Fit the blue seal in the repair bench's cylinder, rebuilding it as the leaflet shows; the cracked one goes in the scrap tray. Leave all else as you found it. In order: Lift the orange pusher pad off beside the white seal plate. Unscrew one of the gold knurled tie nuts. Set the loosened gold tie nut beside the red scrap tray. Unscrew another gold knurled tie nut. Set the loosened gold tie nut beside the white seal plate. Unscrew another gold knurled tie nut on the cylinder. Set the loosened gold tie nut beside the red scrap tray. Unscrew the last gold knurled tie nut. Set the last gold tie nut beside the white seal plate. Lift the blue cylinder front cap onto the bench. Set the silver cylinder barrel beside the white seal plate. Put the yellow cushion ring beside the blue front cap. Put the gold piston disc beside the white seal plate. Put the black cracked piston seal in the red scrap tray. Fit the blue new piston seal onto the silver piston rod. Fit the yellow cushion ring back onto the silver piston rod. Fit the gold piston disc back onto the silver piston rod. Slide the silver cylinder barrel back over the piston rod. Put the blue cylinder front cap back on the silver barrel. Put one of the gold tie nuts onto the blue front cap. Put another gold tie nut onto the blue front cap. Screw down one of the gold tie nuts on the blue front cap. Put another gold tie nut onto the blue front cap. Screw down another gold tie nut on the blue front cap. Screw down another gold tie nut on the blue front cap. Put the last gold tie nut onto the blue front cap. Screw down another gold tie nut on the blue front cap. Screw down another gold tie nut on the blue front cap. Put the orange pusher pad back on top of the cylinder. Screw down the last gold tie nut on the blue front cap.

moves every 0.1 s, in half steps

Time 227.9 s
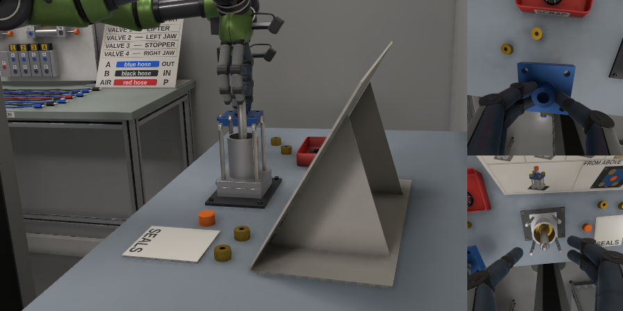C517 R499548512501600497471498404064t500459645i512540647m488540647e408502494 L499566571502600507473507404021t500519644i512481646m488482646e417508597

R527516451499504502500t500508500i500492500m500492500 L497416401
R539546428499506502500t500512500i500488500m500488500 L497426391
R545562412499508502500t500512500i500488500m500488500 L497432386500502500500
R544570402497510501500t500512500i500488500m500488500 L498434385500502500500
R531574396497510501500t500505499i500496499m500496499 L496436384
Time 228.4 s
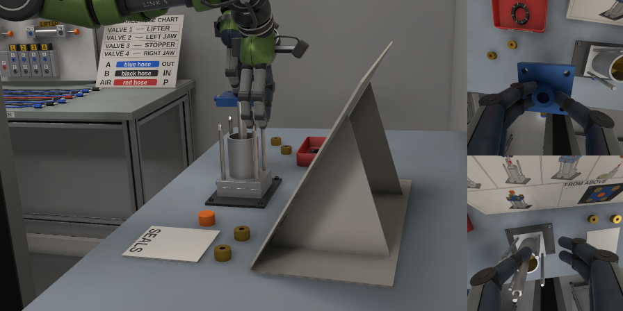C517 R507557498499600497467496406038t500472646i512527647m488527647e416499490 L499553550502600507471508405021t500519644i512481646m488482646e422507593

R514576393496510500500t500516495i500487497m500487497 L495434385500502500500
R492578395497510501500t500502500i500498500m500498500 L495434385
R469576397496512500500t500512496i500490497m500490497 L495434385500502500500
R452574400497510501500t500496502i500501501m500501501 L495438385
R442572406496510500500t500508498i500493499m500493499 L496442388499502502500
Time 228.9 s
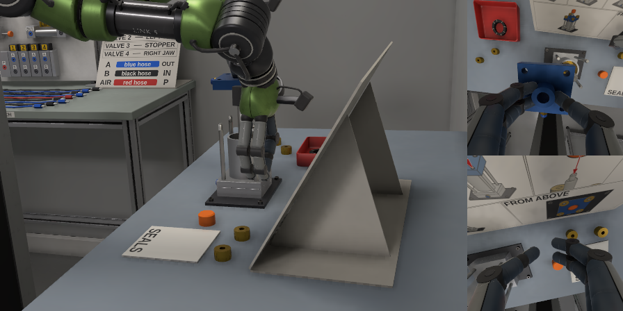C517 R505575474497600495459494409019t500482643i512518645m488518645e418497483 L499539523502600508470508405021t500519644i512481646m488482646e431504583

R442564417497508501500t500494503i500503502m500503502 L496466407
R449552431497508501500 L496502436
R465534454 L497526467500502500500
R479518477
Ri500501500m500501500
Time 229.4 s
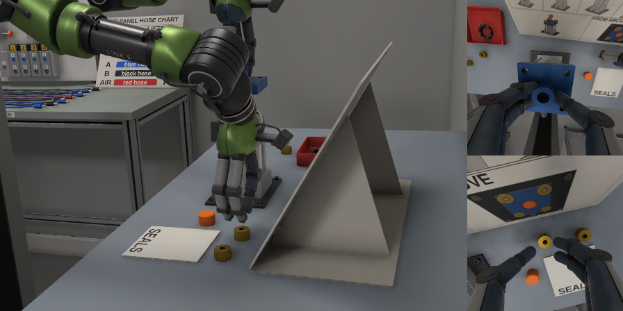C517 R496585462497600494456493411025t500478646i512520647m488520646e414498478 L499540512501600508469508405021t500519644i512481646m488482646e436501576

Rm500501500 L498500503498500499500
hold
hold
L497496501
hold
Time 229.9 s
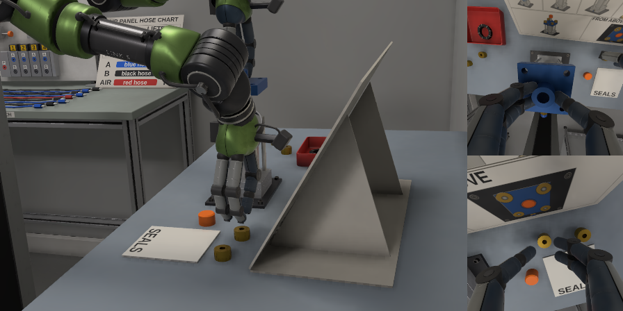C517 R496585462497600494456493411025t500478646i512521646m488521646e414498478 L498540512502600508469508405021t500519644i512481646m488482646e435501576

hold
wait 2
R499512502 L498504503501504498500
R499526502 L498512503502506497500
R499532502 L496524502
R499528502 L497532501
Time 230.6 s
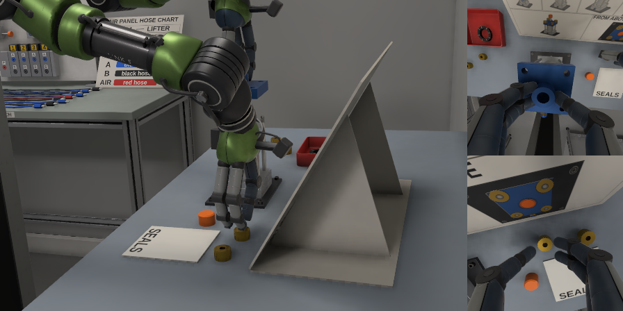C517 R496588462496600494456493411026t500478646i512521646m488521647e416497478 L498542512503600509467509406021t500519644i512481646m488482646e435501576

R499524502 L497538501498502499500
R499522502t500505500i500496500m500496500 L499540502
R499514502i500495500m500495500 L498540503
R499506502t500506500 L498538503500500500500t500473487i500525489
Rt500504499 L496532502
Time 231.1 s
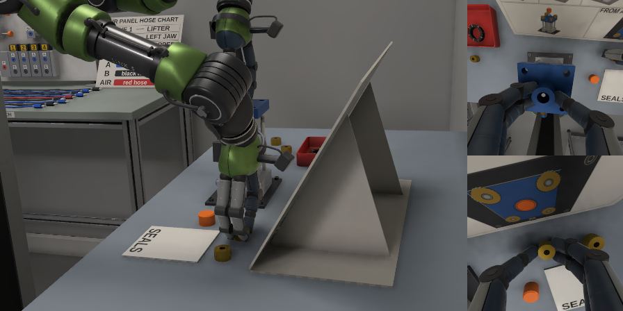C517 R497593462497600494456493411017t500483646i512517647m488517647e419495476 L498551512503600508466509406021t500519644i512481646m488482646e434502577

Rt500516493i500488496m500488496 L497524501
Rt500527485i500479490m500478490 L497514501
Rt500526485i500479490m500478490
Rt500523488i500480491m500479491
Rt500520491i500482492m500481492
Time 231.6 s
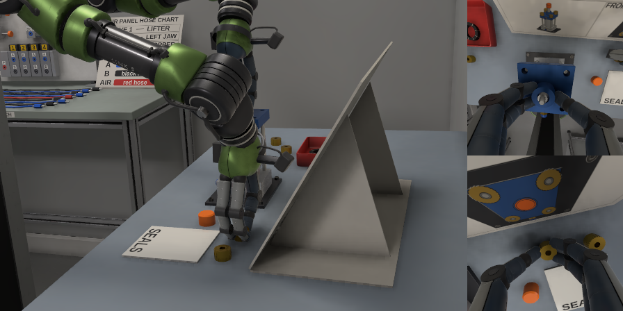C517 R497593462497600494456493411011t500487643i512515646m488516646e419495476 L498555512503600508466509406021t500519644i512481646m488482646e434502577

R497490501t500515494i500485494m500485494
R497482501
R497466501i500486494
R496458502i500486495
R498464503
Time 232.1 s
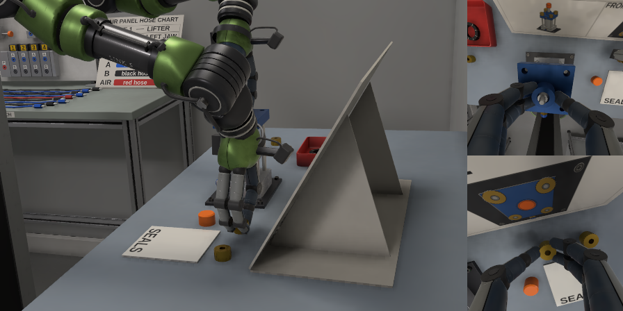C517 R497589462497600494456493411012t500486644i512515646m488515646e416497477 L498555512503600508466509406021t500519644i512481646m488482646e434502577

Rt500515494i500487495m500486495
Rt500514494
R499496502t500516493i500485494m500485494
Rt500518492i500484493m500483493
Rt500520490i500483492m500482492
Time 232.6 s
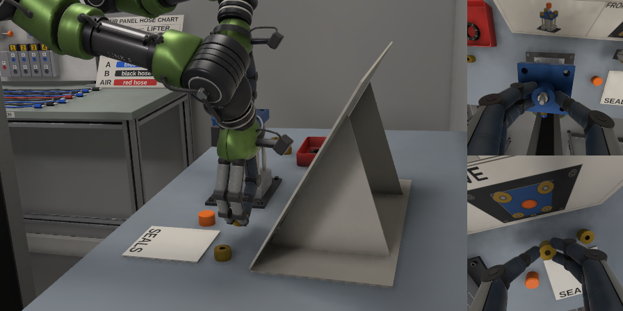C517 R497587462497600494456493411012t500486644i512515646m488515646e415498478 L498555512503600508466509406021t500519644i512481646m488482646e434502577

Rt500519491i500483493
hold
L496496502
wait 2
L498512503
L498526503
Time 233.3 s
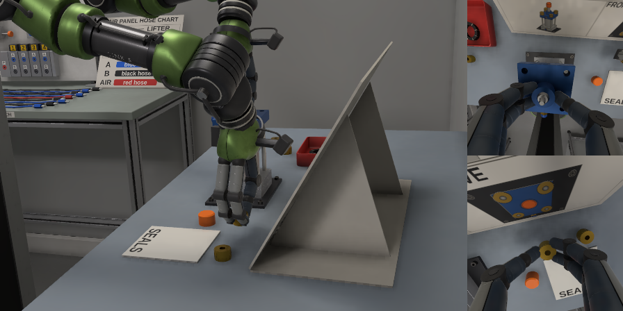C517 R497587462497600494456493411011t500486644i512515646m488515646e415498478 L498556512503600508466509406021t500519644i512481646m488482646e434502577

L496534502
L497528501t500479491i500519492m500519492
L496518502t500493498i500507498m500506498
Lt500501500i500499500m500499500
Lt500502500i500498500m500498500
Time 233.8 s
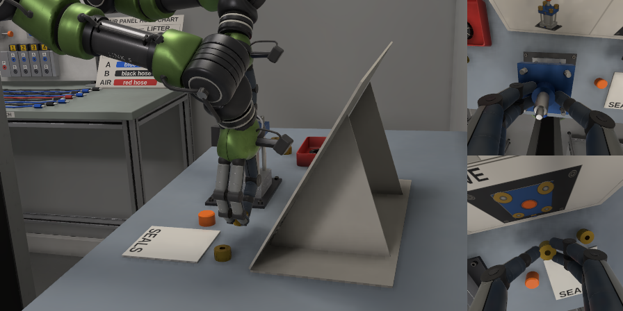C517 R497587462497600494456493411011t500486644i512515646m488515646e415498478 L498561512503600508466509406025t500521645i512479646m488480647e433502577

Lt500503500i500497500m500497500
L499500502t500504500i500497500m500496500
Lt500506501i500496500m500494500
Lt500507501
Lt500508501
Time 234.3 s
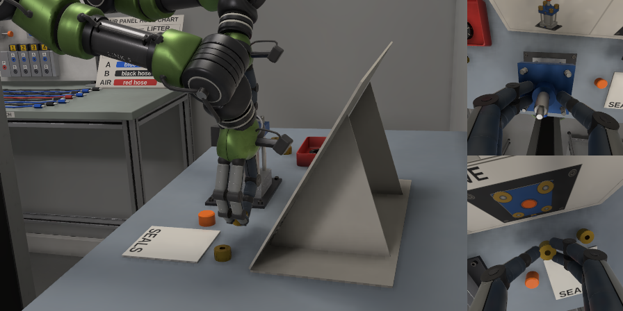C517 R497587462497600494456493411011t500486644i512515646m488515646e415498478 L498561512503600508466509406035t500526645i512474647m488474647e434502577

Lt500507501
Lt500506501
Lt500505501
hold
Lt500504502
L497496501
L496474502
